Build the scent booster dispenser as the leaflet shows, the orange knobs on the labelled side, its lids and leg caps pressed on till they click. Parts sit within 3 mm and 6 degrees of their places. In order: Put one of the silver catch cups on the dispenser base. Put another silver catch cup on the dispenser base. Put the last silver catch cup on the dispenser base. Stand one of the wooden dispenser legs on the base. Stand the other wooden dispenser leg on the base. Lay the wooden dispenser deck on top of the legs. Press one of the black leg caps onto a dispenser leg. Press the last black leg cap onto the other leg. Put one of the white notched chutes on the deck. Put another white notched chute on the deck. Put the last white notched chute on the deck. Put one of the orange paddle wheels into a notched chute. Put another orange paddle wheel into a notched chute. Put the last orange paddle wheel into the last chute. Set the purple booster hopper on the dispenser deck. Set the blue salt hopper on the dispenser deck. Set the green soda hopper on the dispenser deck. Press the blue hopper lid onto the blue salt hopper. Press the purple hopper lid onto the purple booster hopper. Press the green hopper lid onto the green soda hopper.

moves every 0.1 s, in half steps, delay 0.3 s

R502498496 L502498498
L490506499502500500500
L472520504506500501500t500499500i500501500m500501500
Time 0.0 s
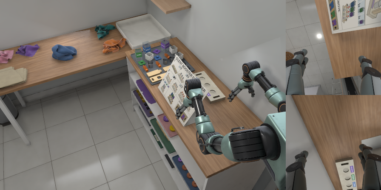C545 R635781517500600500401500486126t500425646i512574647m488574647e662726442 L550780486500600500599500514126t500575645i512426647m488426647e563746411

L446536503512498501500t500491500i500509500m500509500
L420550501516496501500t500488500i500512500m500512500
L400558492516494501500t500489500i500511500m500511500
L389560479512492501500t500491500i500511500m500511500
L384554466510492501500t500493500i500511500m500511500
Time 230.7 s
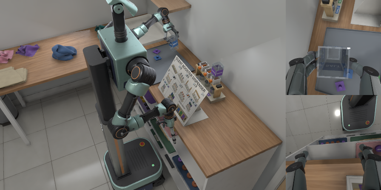C545 R522819481505599490469511594126t500425646i512574647m488574647e449760449 L544771672532591476415516449050t500534645i512467647m488467647e461744646

L597468414502502494500
L594468410503504497500
L588470408503506499500
L582470402502506501500
L573476397502508507500
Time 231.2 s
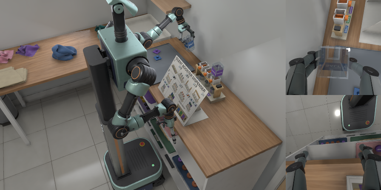C545 R522819481505599490469511594126t500425646i512574647m488574647e449760449 L572762652537590476416522451050t500534645i512467647m488467647e485742632

L563482391503512516500
L551492389504516525500
L529500400505516527500
L511506415506516525500
L501516449505510517500
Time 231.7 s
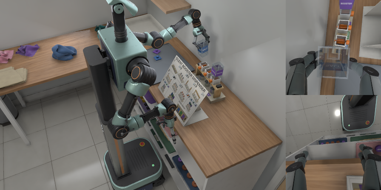C545 R522819481505599490469511594126t500425646i512574647m488574647e448760449 L592756625527593475410515459050t500534645i512467647m488467647e505731614

L496520482
L494514500
hold
hold
L498498499
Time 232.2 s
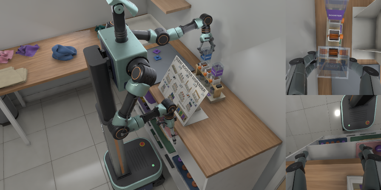C545 R522819481505599490469511595126t500425646i512574647m488574647e448760449 L595760610509597476405501468050t500534645i512467647m488467647e514719604

hold
hold
L497500501
L497504501
L497508501501500498500
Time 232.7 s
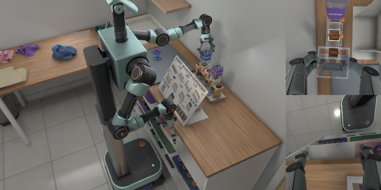C545 R522819481505599490469511595126t500425646i512574647m488574647e448760449 L595761610510597476405501468050t500534645i512467647m488467647e514719604

L497508501
L496508499
L496508499
L496508499
L497506501
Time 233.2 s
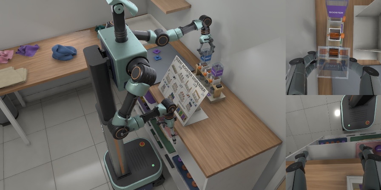C545 R522819481505599490469511594126t500425646i512574647m488574647e449760449 L595763611510597476405502468050t500534645i512467647m488467647e513720604

L496506501
L496506499
L496508499
L498506499
L497504501
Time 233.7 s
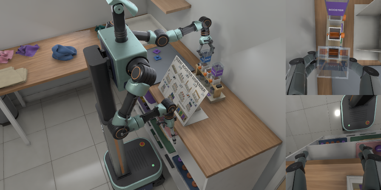C545 R522819481505599490469511594126t500425646i512574647m488574647e449760449 L595766611510597476405502468050t500534645i512467647m488467647e513721604

hold
hold
L498502499t500481496i500515497m500515497
L496498499t500494499i500505499m500505499
Lt500501500i500499500m500499500
Lt500502500i500498500m500498500
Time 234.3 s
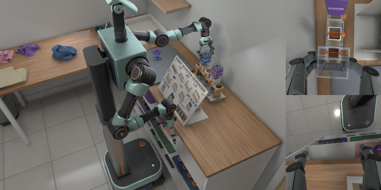C545 R522819481505599490469511595126t500425646i512574647m488574647e449760449 L595766611510597476405502468050t500534645i512467647m488467647e513721604

Lt500503500i500497500m500497500
Lt500504500i500496500m500496500
Lt500505500i500495500m500495500
hold
L497498503t500502500i500498500m500498500
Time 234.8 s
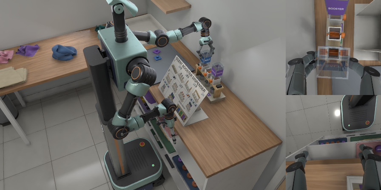C545 R522819481505599490469511595126t500425646i512574647m488574647e449760449 L595766611510597476405502468056t500537645i512464647m488464647e513722604

hold
hold
hold
L494476506
L490452516
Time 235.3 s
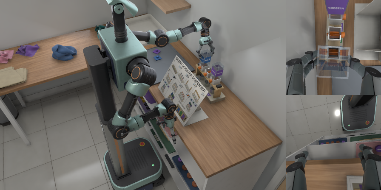C545 R522819481505599490469511595126t500425646i512574647m488574647e449760449 L595767611510597476405502468064t500541645i512460647m488460647e513722604

L485438535498500499500
L476450555494500498500
L464490583489496496500
L453534602486492493500t500503500i500497500m500497500
L440554608483488489500
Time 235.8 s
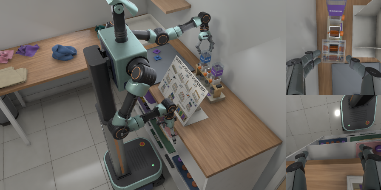C545 R522819481505599490469511595126t500425646i512574647m488574647e449760449 L593757616511596476405502468064t500541645i512460647m488460647e513720606

L428550606483486488500
L416540597486484486500i500499500m500499500
L405532587490484488500
L393522574491488488500
L383514564493494491500
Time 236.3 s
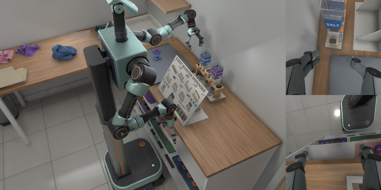C545 R522819481505599490469511594126t500425646i512574647m488574647e449760449 L579766642522591464409505458069t500543645i512458647m488458647e501731623

L376508549496500494500
L373506535499506497500
L371506528499512502500
L375508528501518504500
L381516542500520506500
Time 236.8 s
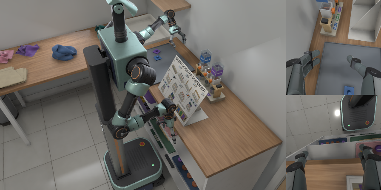C545 R521819481505599490469511594126t500425646i512574647m488574647e449760449 L549771659532587461413511452069t500544645i512458647m488458647e471745640

L391524561501518509500
L406532579502514507500
L417536589502512505500
L417540596501510504500
L417538589501508504500
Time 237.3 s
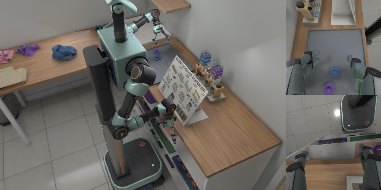C545 R521819481505599490469511595126t500425646i512574647m488574647e449760449 L518776672522588458406507465069t500544645i512458647m488458647e443742651

L407536581501508503500
L398530570499508502500
L386518557497510503500
L383502541495512502500
L394490524497512503500
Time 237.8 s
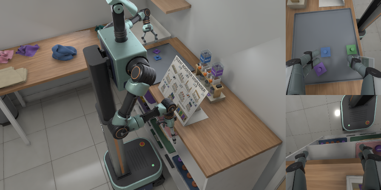C545 R522819481505599490469511594126t500425646i512574647m488574647e449760449 L494786695516588456404504474069t500544645i512458647m488458647e439734656

L418484509497510503500
L456496493
L486510486
L500512487
hold
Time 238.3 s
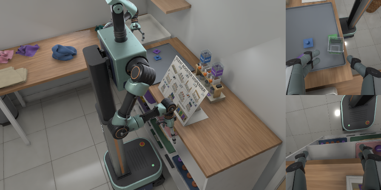C545 R521819481505599490469511594126t500425646i512574647m488574647e449760449 L468786704510587451402502482069t500544645i512458647m488458647e431727659

hold
hold
hold
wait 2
L502496494
hold
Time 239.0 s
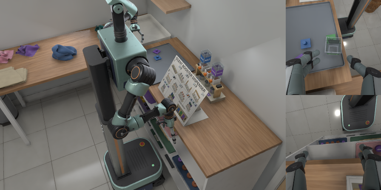C545 R521819481505599490469511594126t500425646i512574647m488574647e449760449 L468788702510587451402501483069t500544645i512458647m488458647e429727659

hold
hold
L500512489
L502530477
L503546467
L504552465498500499500
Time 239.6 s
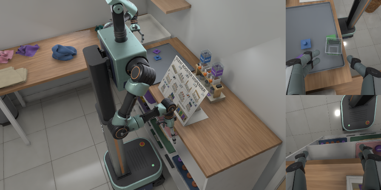C545 R521819481505599490469511594126t500425646i512574647m488574647e449760449 L468788702510587451402501483069t500544645i512458647m488458647e428728659

L503550467
L504540472
L504528478
L502520484t500495500i500504500m500504500
L501512490t500488500i500512500m500512500
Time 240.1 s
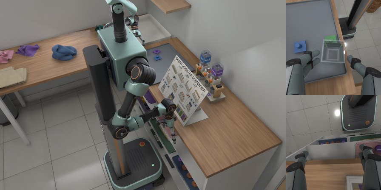C545 R521819481505599490469511594126t500425646i512574647m488574647e449760449 L469800695510586450402501483069t500544645i512458647m488458647e426733656

L501508492t500488500i500512500m500512500
L499504496t500488500i500512500m500512500
Lt500497499i500502499m500502499
Lt500487497i500509498m500509498
Lt500478494i500516496m500516496
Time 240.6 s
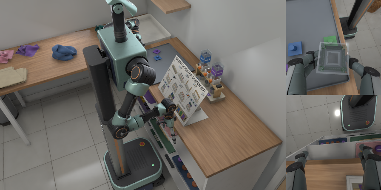C545 R521819481505599490469511594126t500425646i512574647m488574647e449760449 L470806691510586450402501483053t500536645i512465647m488465647e425735654

Lt500477493i500518496m500518496
Lt500475493i500520496m500520496
L501494498
L500476500
L501452509503500499500
L508432537508498496500
L518422564513494494500
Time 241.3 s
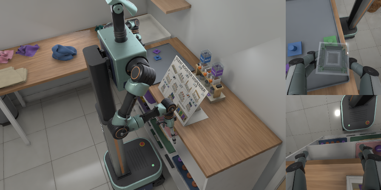C545 R521819481505599490469511594126t500425646i512574647m488574647e449760449 L470805691510586450402501482050t500533645i512466646m488466646e425735654

L531412575515490493500
L544412567515488493500
L575424527512490491500
L602446481508490494500
L613462447504492495500
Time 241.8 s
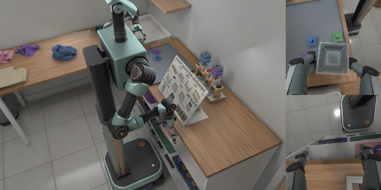C545 R521819481505599490469511594126t500425646i512574647m488574647e449760449 L475787705516590459403507478050t500533645i512466646m488466646e427728658

L610472425502492494500
L598478410498494493500
L586482401496494494500
L581482393492494493500
L575480391490494492500
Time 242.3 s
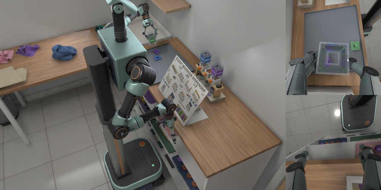C545 R522819481505599490469511594126t500425646i512574647m488574647e449760449 L502775697524591466405513471050t500533645i512466646m488466646e435730658

L573476392488494492500
L575470393489492490500
L580462401487488489500
L586456408485486488500
L594448421486486486500
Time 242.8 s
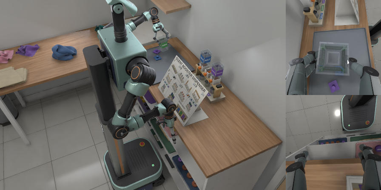C545 R521819481505599490469511594126t500425646i512574647m488574647e449760449 L524770669531586460408517464050t500533645i512466646m488466646e439739653

L599442431486486486500
L601436443486488486500
L602434452488488487500
L601432455491490490500
L602428454492494493500
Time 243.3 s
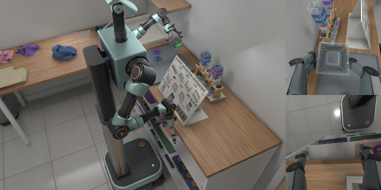C545 R522819481505599490469511594126t500425646i512574647m488574647e449760449 L552756647547576454416521449050t500533645i512466646m488466646e461748642

L599426448494496494500
L597424441495498496500
L588426434498502499500
L583426423500504500500
L573432414503506503500
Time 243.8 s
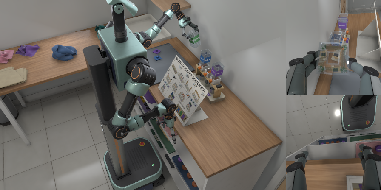C545 R522819481505599490469511594126t500425646i512574647m488574647e449760449 L579737634553569451420522444050t500533645i512466647m488466646e489740630

L571438402505508504500
L562458393509512510500
L554488390512514515500
L535538408513514517500
L517588436510514519500
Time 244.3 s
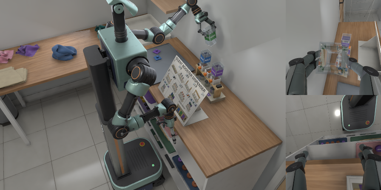C545 R522819481505599490469511594126t500425646i512574647m488574647e448760449 L598723613548572450416520449050t500533645i512466647m488466646e507725618

L498618463508512520500
L487626476505512521500
L482610485505510517500
L480594484503510514500
L485564488504506508500
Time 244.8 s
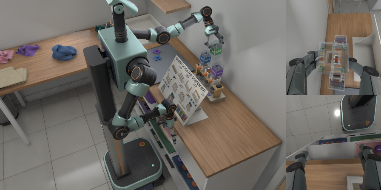C545 R522819481505599490469511594126t500425646i512574647m488574647e448760449 L604745594525584452407507463050t500533645i512466647m488466646e515717603

L491538495
L494518500
hold
hold
hold
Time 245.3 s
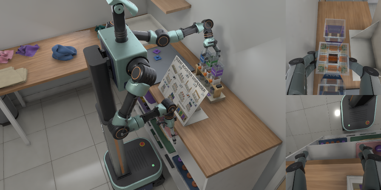C545 R522819481505599490469511595126t500425646i512574647m488574647e448760449 L602761591517587453405501468050t500533645i512466647m488466646e514719601

hold
hold
L495496502
hold
L495498502
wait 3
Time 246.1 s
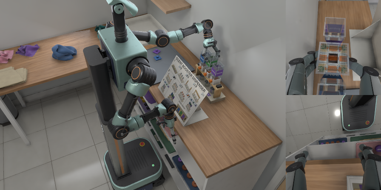C545 R522819481505599490469511595126t500425646i512574647m488574647e449760449 L601761592517586453406501467050t500533645i512466647m488466646e514720601

L496500501
L496504501
L497508501
L498508499
L498508499
L496508499
L496510501
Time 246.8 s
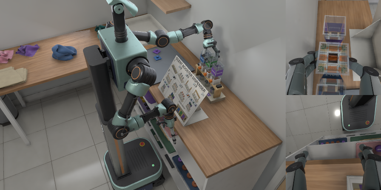C545 R522819481505599490469511595126t500425646i512574647m488574647e449760449 L601763592517586453405501467050t500533645i512466647m488466646e514721601

L496508501
L496508501
L496510501
L496506501
L496504499
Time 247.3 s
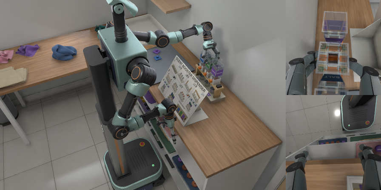C545 R522819481505599490469511595126t500425646i512574647m488574647e448760449 L601765592517586453405501467050t500533645i512466647m488466646e514721601

hold
L498504499500500500500
hold
L496502501t500488497i500510498m500510498
L496500501t500499500i500501500m500500501
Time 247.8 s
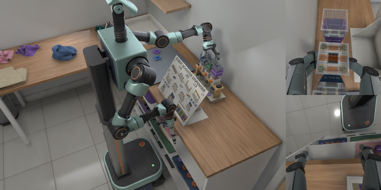C545 R521819481505599490469511594126t500425646i512574647m488574647e449760449 L601767592518586453405502467050t500533645i512466646m488466646e514722601

L498498499t500501500i500499500m500498500
Lt500502500i500497500m500497500
Lt500503500i500496500m500496500
Lt500505500i500495500m500495500
Lt500505500m500497500
Li500498500
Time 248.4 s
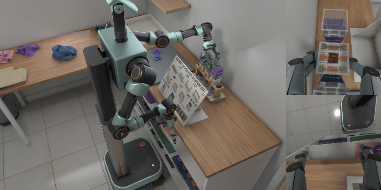C545 R522819481505599490469511595126t500425646i512574647m488574647e449760449 L601766592518586453405502467054t500536645i512465647m488464647e514722601

L494486506
L489466517
L485442535
L482420551500498500500
L479418575501494496500t500492501i500508500m500508500
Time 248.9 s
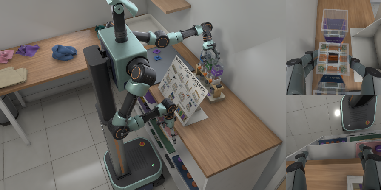C545 R522819481505599490469511595126t500425646i512574647m488574647e449760449 L601766592518586453405501467063t500541645i512460647m488460647e513722601

L478436598500488494500t500488501i500512500m500512500
L469468616500484494500t500488500i500512500m500512500
L459506619502484494500t500499500i500501500m500501500
L448534615505486498500t500493498i500506499m500506499
L441544613506488500500t500496500i500504500m500504500
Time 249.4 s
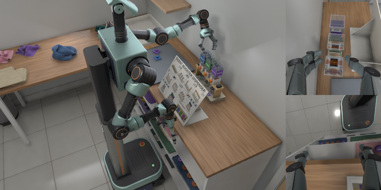C545 R522819481505599490469511595126t500425646i512574647m488574647e449760449 L597749609522586455407504463053t500536646i512466647m488466647e512720610

L432546605508490501500t500493499i500505499m500506499
L427550601510490501500t500486496i500511497m500511497
L422548593512492502500t500498500i500502500m500503500
L416546591514494503500t500492498i500507499m500507499
L411544587514494503500t500506503i500496502m500496502
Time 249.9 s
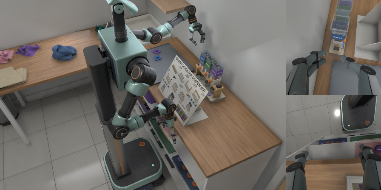C545 R522819481505599490469511595126t500425646i512574647m488574647e449760449 L584756640529588462413508452035t500526645i512474646m488474647e500730625

L406542585515496505500t500505502i500497501
L402538577516498508500
L396540575520498509500
L395538567519500511500m500499500
L390540563521504514500
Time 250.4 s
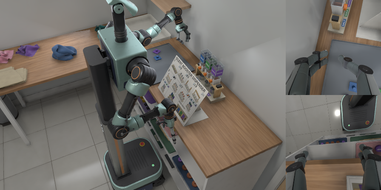C545 R521819481505599490469511594126t500425646i512574647m488574647e449760449 L559770666528593476416512448030t500524645i512477646m488477647e478742639

L391544556520506516500
L393554549520508516500
L402572537517510517500
L418592522511510517500
L434600512507508515500
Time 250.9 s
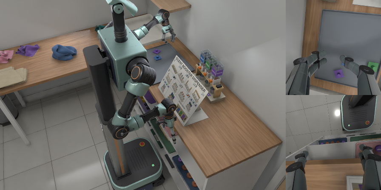C545 R521819481505599490469511594126t500425646i512574647m488574647e449760449 L533780683518598491413512451032t500525646i512476646m488476647e459746645

L449590505506506513500
L466568500504504508500
L484544498
L494524498
hold
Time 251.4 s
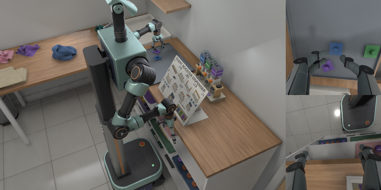C545 R521819481505599490469511594126t500425646i512574647m488574647e449760449 L512804690504600500409504459032t500525646i512476646m488476647e445751643

hold
hold
hold
hold
L501498496
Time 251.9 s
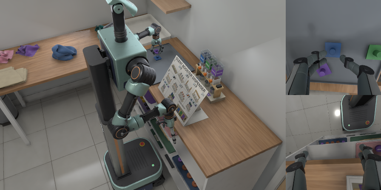C545 R522819481505599490469511594126t500425646i512574647m488574647e449760449 L510811690503600501408503460032t500525646i512476646m488476647e444752642

hold
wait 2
L499508497
L499518497501500503500
L499526497
L501528498
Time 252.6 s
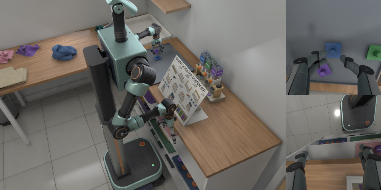C545 R522819481505599490469511594126t500425646i512574647m488574647e449760449 L511811689503600501408503460032t500525646i512476646m488476647e445752642

L501528498
L499520497t500495500i500504500m500505500
L499514497
L499510497t500495500i500504500m500505500
Lt500495500i500504500m500506500
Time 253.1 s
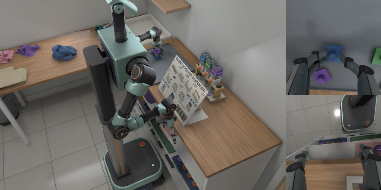C545 R522819481505599490469511594126t500425646i512574647m488574647e449760449 L511818689502600501408502460032t500525646i512476646m488476647e447754640

Lt500495500i500504500m500505500
L498498499t500495500i500504500m500506500
Lt500495500i500504500m500506500
Lt500500499i500504501m500501500
Lt500500499i500504500
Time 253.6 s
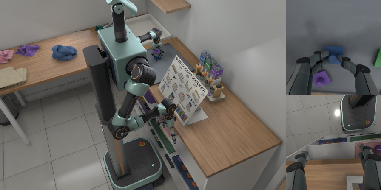C545 R522819481505599490469511594126t500425646i512574647m488574647e449760449 L511820689502600501408502460018t500517646i512482646m488483647e448755639

Li500505500m500500499
Li500506500
Lt500494498i500504498m500507498
Lt500487495i500508496m500511496
hold
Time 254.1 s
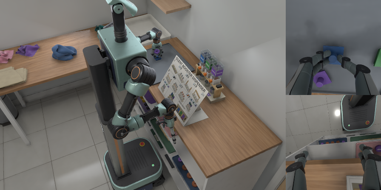C545 R522819481505599490469511594126t500425646i512574647m488574647e449760449 L511820689502600501408502460015t500518645i512486647m488484647e448755639

hold
L504476495t500488495i500508497
L512454491m500510496
L537440479499498497500t500487495
L563438461496494494500
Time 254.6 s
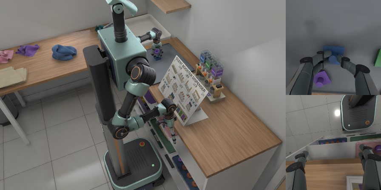C545 R522819481505599490469511594126t500425646i512574647m488574647e449760449 L511820689502600501408502460012t500516645i512488646m488486646e448755639

L580436437494492494500i500509497m500511496
L581440423492492493500
L585442422492492493500t500487494
L592444433493490491500t500486494i500510496m500512496
L598444446493490491500
